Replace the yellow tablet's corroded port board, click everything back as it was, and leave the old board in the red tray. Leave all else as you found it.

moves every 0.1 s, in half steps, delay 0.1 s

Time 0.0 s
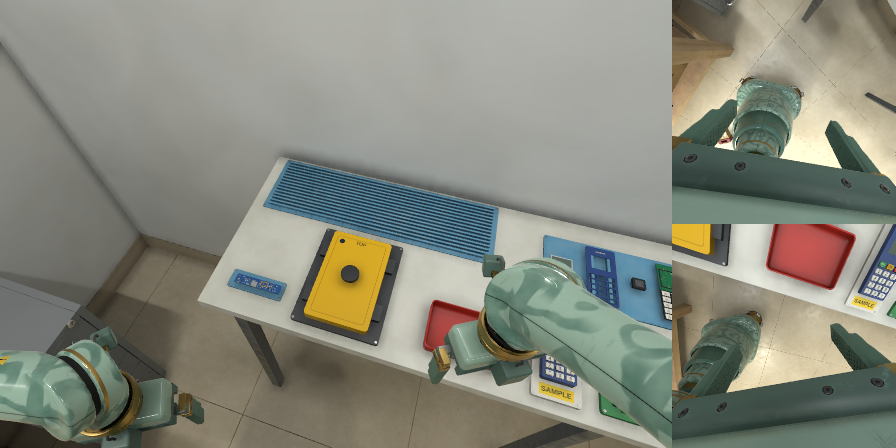C554 R545645291500600501598500520110e558552231 L432660274500600499598500520110e361594270

hold
B501500499
B503499497
R500500500 L500500500 B507498494
B511496490
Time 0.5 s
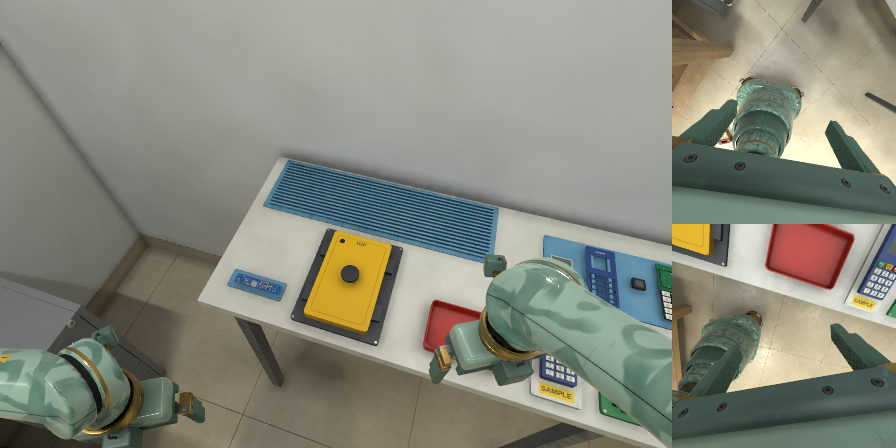C554 R546645291500600501598499520110e558552231 L433660274500600499598500519110e361594270

B514495487
B517494484
B520493481
B522492479
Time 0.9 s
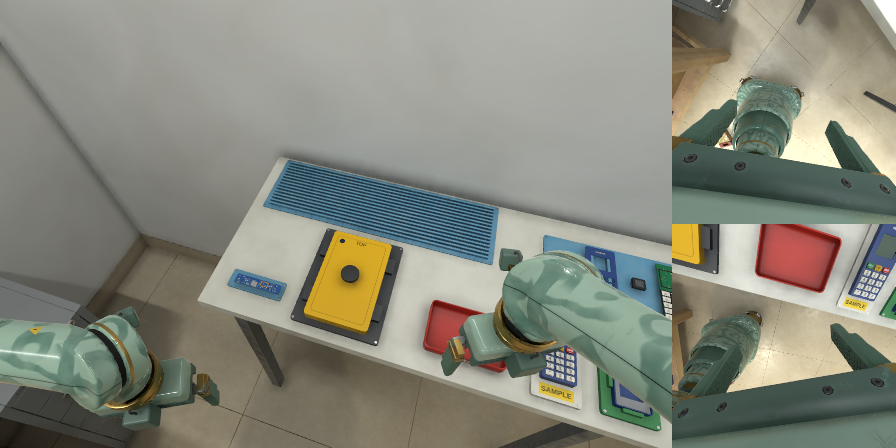C554 R551645294500600501599500516110e561552233 L437660282500600499599500515110e365594279

B524492477
B526491475
B528490473
B529490473
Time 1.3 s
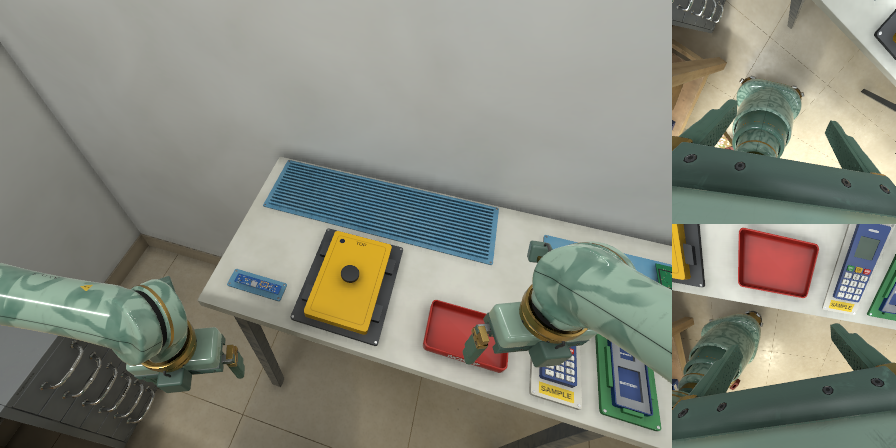C554 R560645297500600501600500509110e565552235 L446660293500600499600500508110e373594295

B530490472
B529489472
B529489472
B528490474
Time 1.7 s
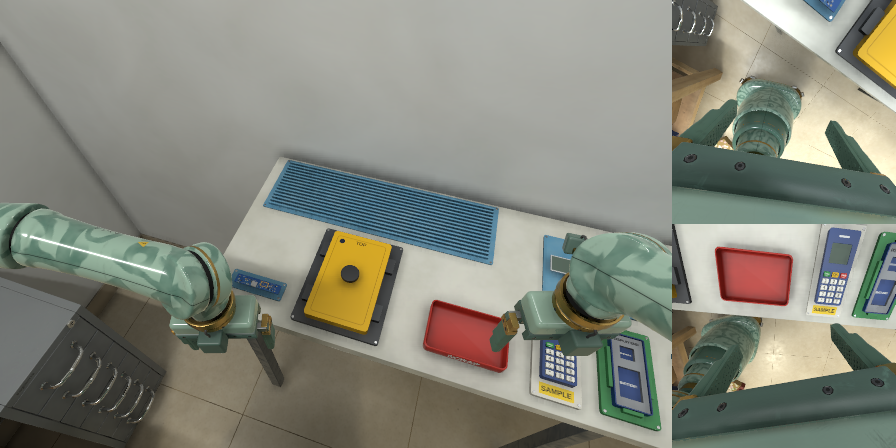C554 R571645300500600501600500500110e571552238 L457660305500600499600500500110e384594313

B527491475
B525491476
B524492477
B522493480
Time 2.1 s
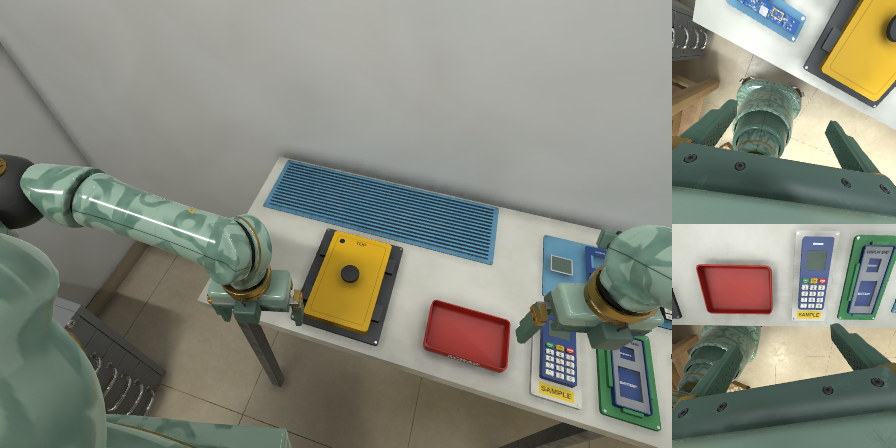C554 R580645301500600501600500493110e576552240 L467660316500600499600500492110e396594329

B519493482
B516494485
B512496488
B509497491
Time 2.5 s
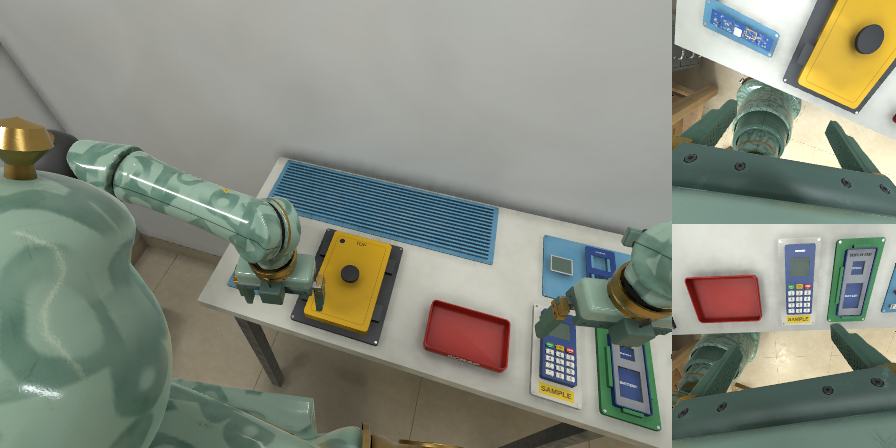C554 R587645302500600501599500488110e580552241 L475660322499600499599500487110e405594340

B506498495
R498498498
hold
hold
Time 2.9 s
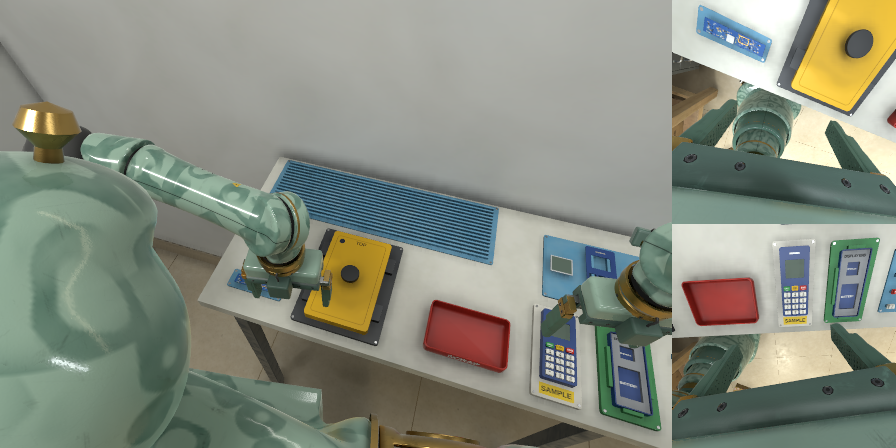C554 R589645303500600500599500486110e581552241 L477660324499600499599500486110e408594344

hold
hold
R500500500500500500495 L467500508
R500498500500500500486 L429498518
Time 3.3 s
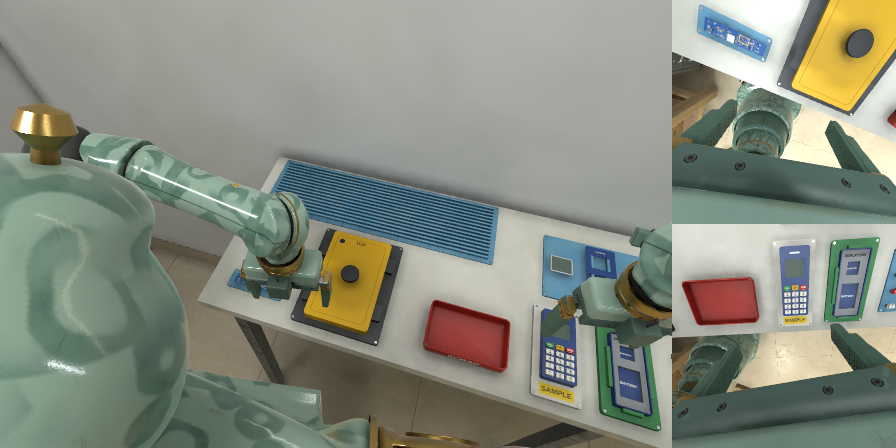C554 R589645302500600501599500486108e581552241 L476660324499600499599500486110e408594344

L396498526
R498498500500500500491 L377500532e374506491
R498500498 L367500535e360510477
R498500498500500500491 L365500534e359508463
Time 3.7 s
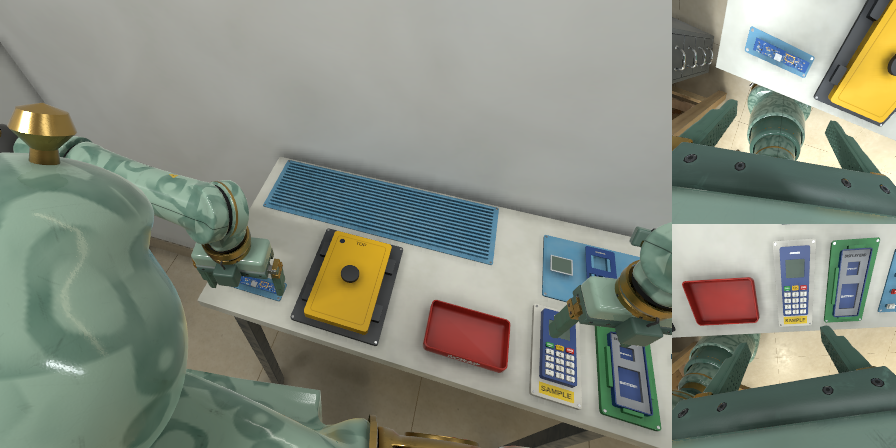C554 R589645303500600501599500486087e581552241 L454660330500600499599500486110e387594344

L365500534e361506449
R500498500500500500491 L367500535e371508436
L365498534
R500500498500500500491 L363498534
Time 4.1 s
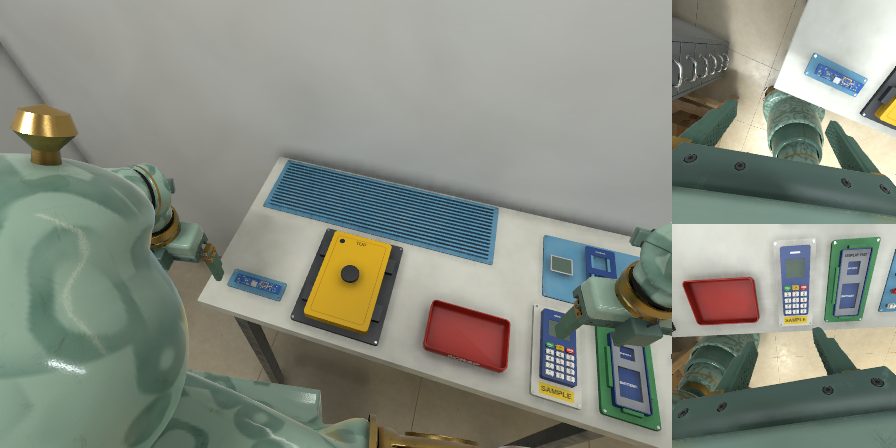C554 R589645303500600501599500486069e581552241 L426660338501600499599499486110e357596333

L365500534
R500498500500500498495 L369500533
L388500529
L411500522
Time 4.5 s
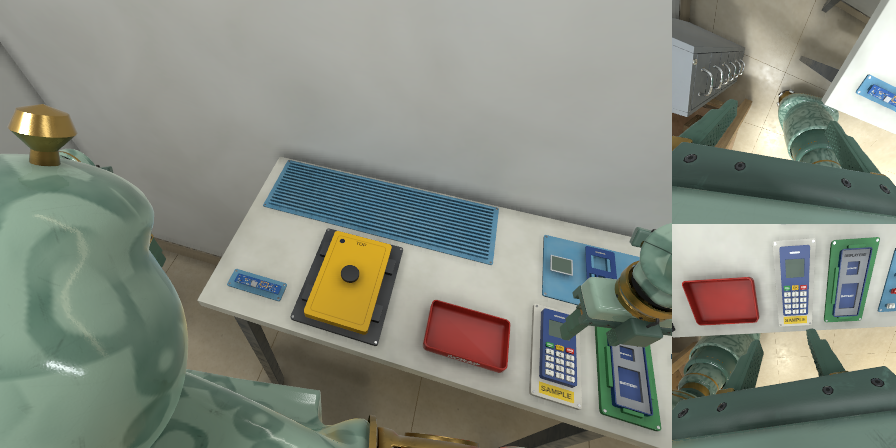C554 R589645302501600501599499486055e581552241 L398660345501600499599499486110e335597314

L450500512
hold
hold
hold
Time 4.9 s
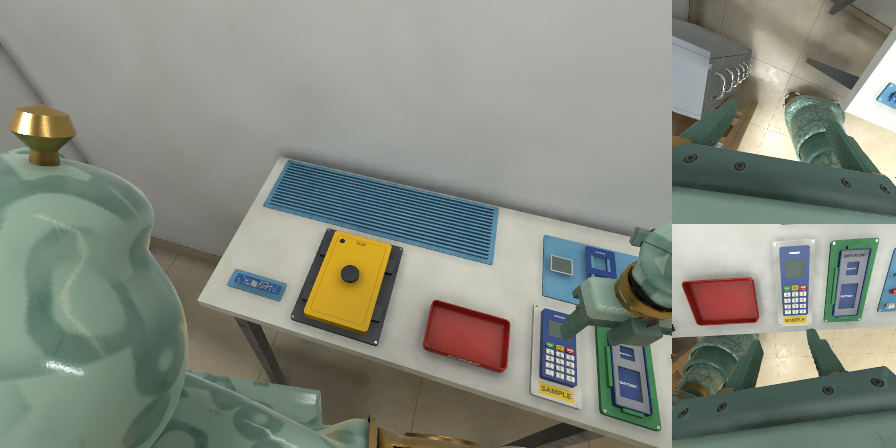C554 R589645302501600501599499486055e581552241 L389660347500600499599500486110e330598306

R498500498 L500498500
R498502498500500502500
R497508494500500504500e509514491
R493514489501502508500e516528482
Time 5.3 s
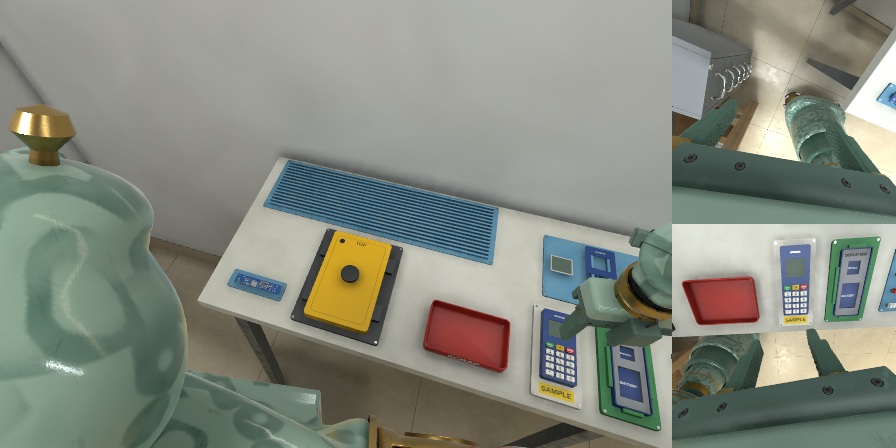C554 R589645302500600500599500486055e581552241 L389660347500600499599500486110e330598306

R488522486501502510500e521540474
R480532485500500514500e527556473
R469540490500496518500e531570474
R456548497502494520500e533586480
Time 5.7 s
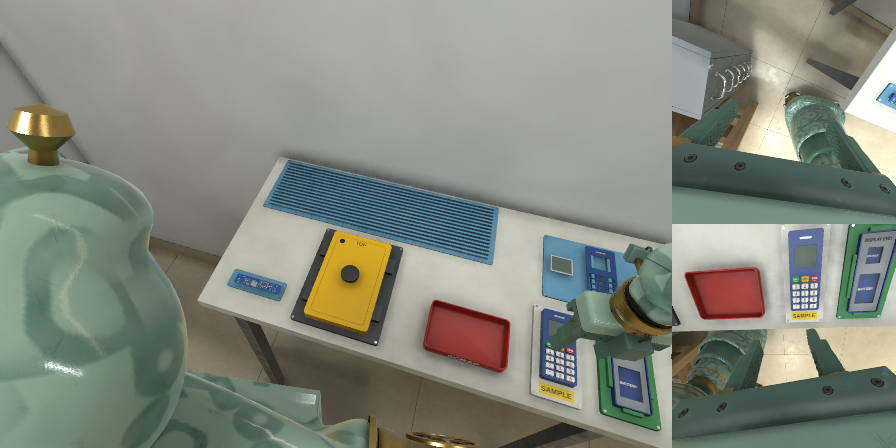C554 R585651299491600501599509486055e585560236 L389660347500600499599500486110e330598306

R443550507502488520500e532594488
R429550518500482520500e531604508
R420544531500474518500e527604527
R412538542502468514500e523604547
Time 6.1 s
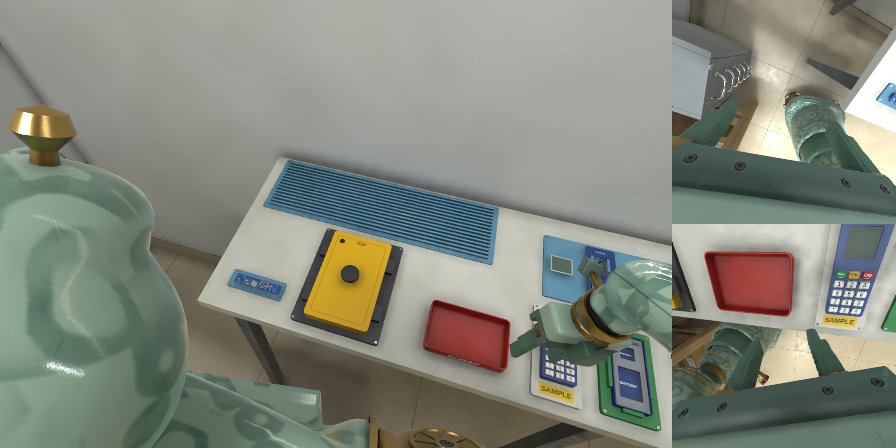C554 R572662302476597499597524497055e592581234 L389660347500600499599500486110e330598306

R408528549503462508500
R409514554504458502500
R413506556506456497500e497562596
R420496559509454489500e490540604
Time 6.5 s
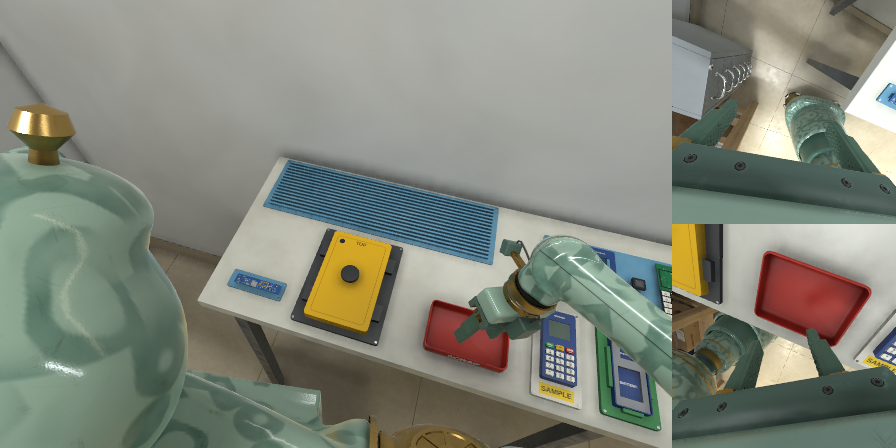C554 R553667313472596493592529525055e596601248 L389660347500600499599500486110e330597306

R433484555512456483500e484516601
R444480552512458481500e481504594
R454478547512464481500e478492584
R465476540510470481500e477486572
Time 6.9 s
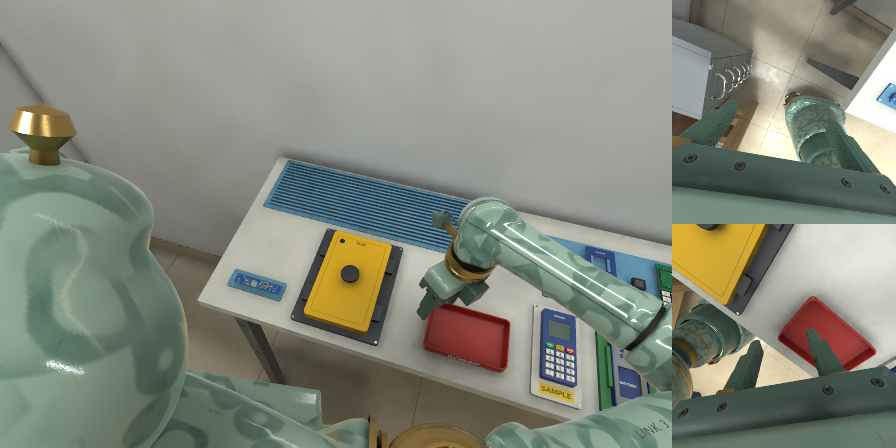C554 R539664324487599494582514555055e593606269 L389660347500600499599500486110e330598306

R474478531510476483500e479484556
R481482524508482485500e485486543
R488488515505488491500e489490527
R495494505502494496500
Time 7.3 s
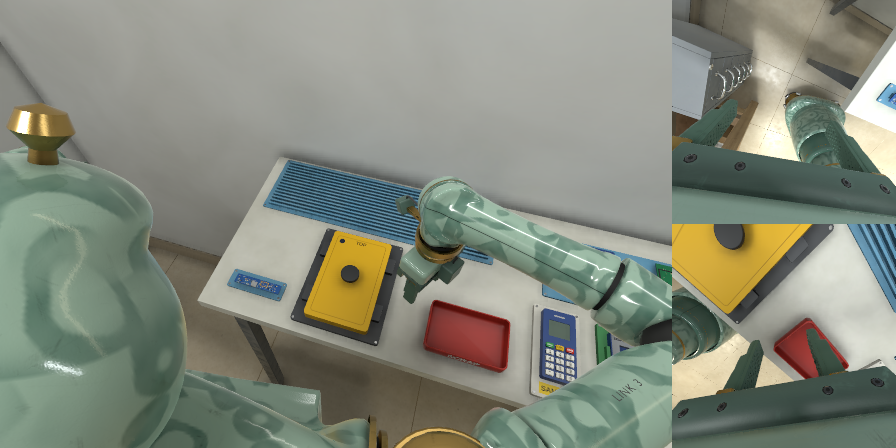C554 R534660331499600499573501569055e588603282 L389660347500600499599500486110e330597306

hold
hold
hold
R496500502
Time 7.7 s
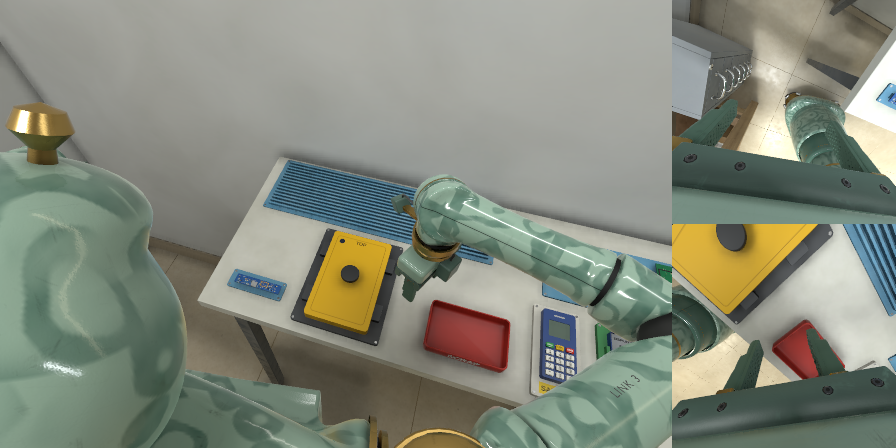C554 R534660331500600500572500570055e588602283 L389660347500600499599500486110e330597306

R479508510500490500500
R457518521500480500500
R433526534500470500500
R420532543500464500500
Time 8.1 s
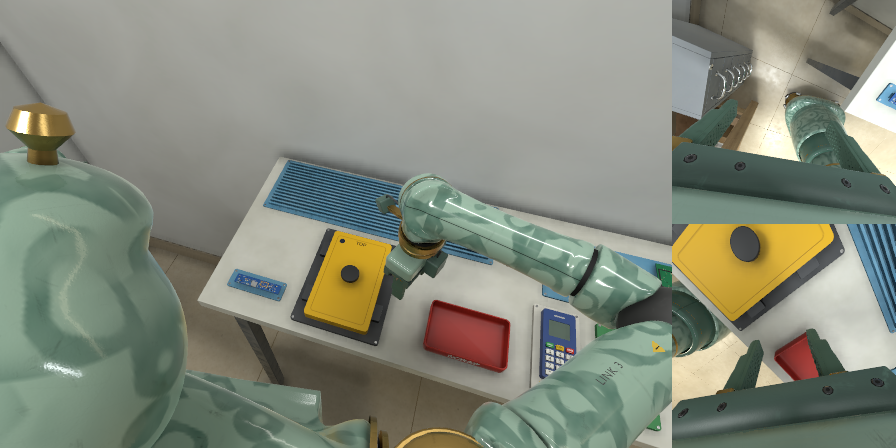C554 R527663335500600500564500576055e585604288 L389660347500600499599500486110e330597306

R414534542502460500500
R414534542502460500500
R427528536502466502500
R442522527500474502500
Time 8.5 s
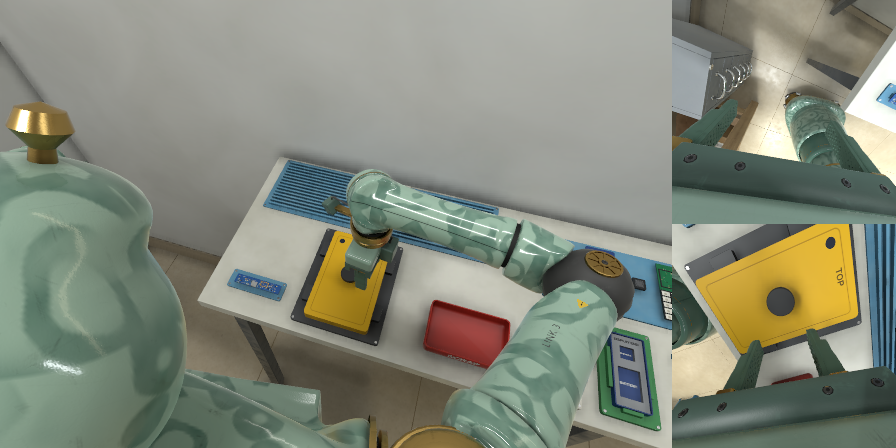C554 R509670344501600500540500592055e572610304 L389660347500600499599500486110e330597306

R470512515502486500500
R491502505
hold
hold
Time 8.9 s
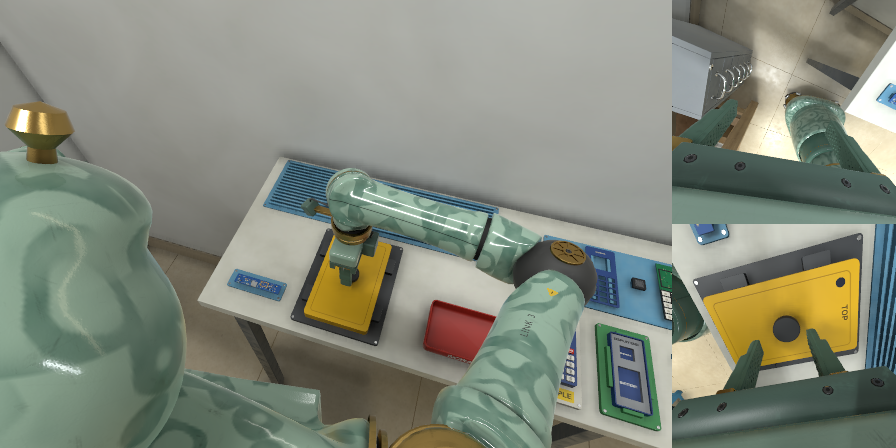C554 R504672347500600500532500595055e565613309 L389660347500600499599500486110e330597306

R500500500
hold
R500508502
R497524508
R497532508498500500500
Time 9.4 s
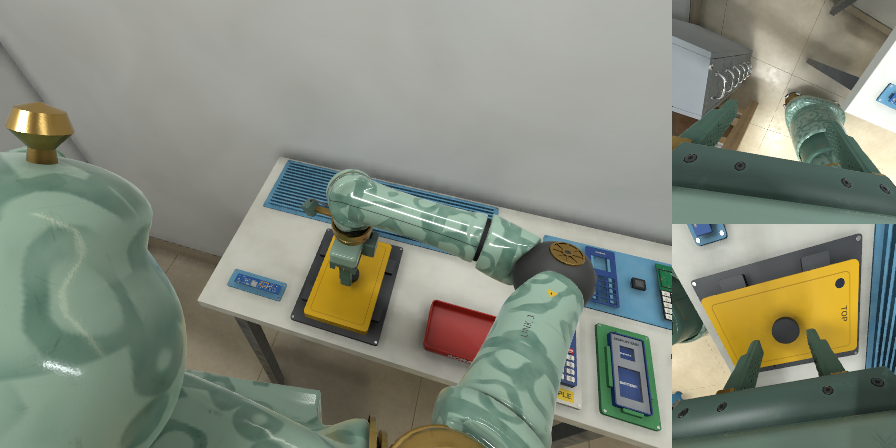C554 R504674347500600501532499595055e565613309 L389660347500600499599500486110e330597306

R498530502
R500524500
R500518498
R500510500
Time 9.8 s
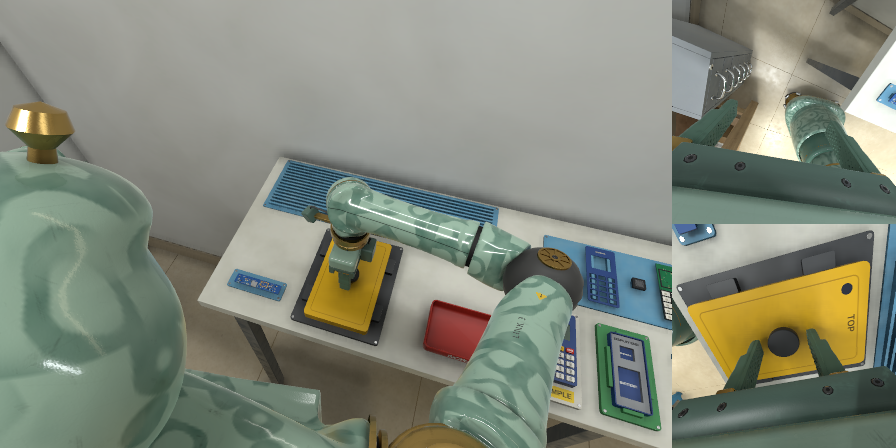C554 R503680348500600499532500595055e563617309 L389660347500600499599500486110e330597306

hold
hold
R500498498500500500460
R500498498500500500460
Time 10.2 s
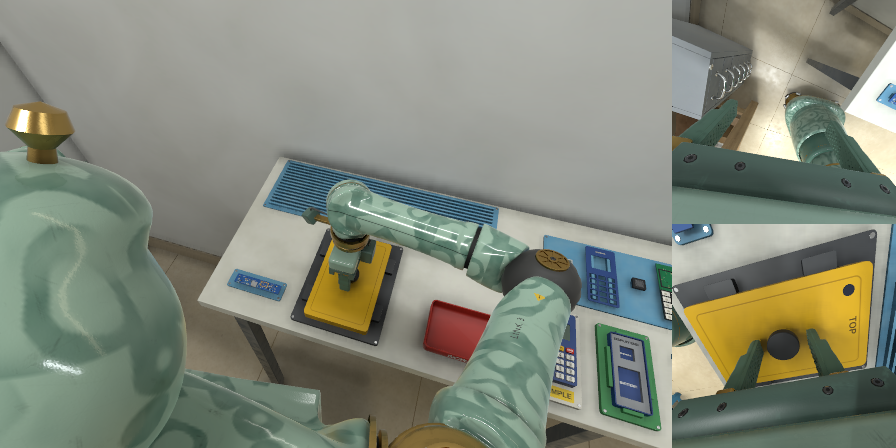C554 R503681348500600500532500595055e563618309 L389660347500600499599500486110e330597306

R500500500500500500460
R502500500502500500490
R502500500502500500490
R502500500502500500490
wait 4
R500492500
R502484500
